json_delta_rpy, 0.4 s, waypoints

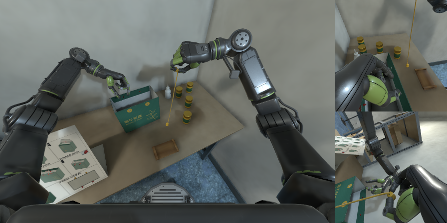R 503 -25 1182, 28 65 -71, -43 75 51, 5, tips 17 30 107, 19 55 108, 7 45 65, -10 42 58, -21 41 53. L 516 216 1047, -52 -30 -80, -49 87 0, 14, tips 15 -26 124, 16 -67 125, 6 -44 74, -10 -40 66, -22 -39 60. Base. Head 0 50. Camera 102 1 1412, 64 0 -77, 0 -100 0

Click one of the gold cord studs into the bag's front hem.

{"right": {"position": {"x": 8.3, "y": 15.3, "z": -1.9}, "rotation": {"roll": 1.1, "pitch": -0.2, "yaw": 3.1}, "grip": 0.01, "thumb": {"thumb_x": 0.0, "thumb_y": 2.0, "thumb_z": -1.0}, "index": {"index_x": 0.6, "index_y": -4.1, "index_z": -2.4}, "middle": {"middle_x": 0.0, "middle_y": 0.1, "middle_z": -0.3}, "ring": {"ring_x": -0.1, "ring_y": 0.0, "ring_z": -0.1}, "little": {"little_x": 0.2, "little_y": 0.5, "little_z": -0.4}}, "left": {"position": {"x": -1.2, "y": 0.3, "z": -3.2}, "rotation": {"roll": -0.1, "pitch": 1.1, "yaw": -1.1}, "thumb": {"thumb_x": 0.1, "thumb_y": 0.3, "thumb_z": 0.1}, "index": {"index_x": -0.2, "index_y": -0.3, "index_z": 0.0}, "middle": {"middle_x": -0.3, "middle_y": -0.1, "middle_z": -0.8}, "ring": {"ring_x": -0.1, "ring_y": 0.0, "ring_z": 0.0}, "little": {"little_x": 0.2, "little_y": 0.0, "little_z": 0.1}}, "head": {"pan": 0.1, "tilt": 0.0}}
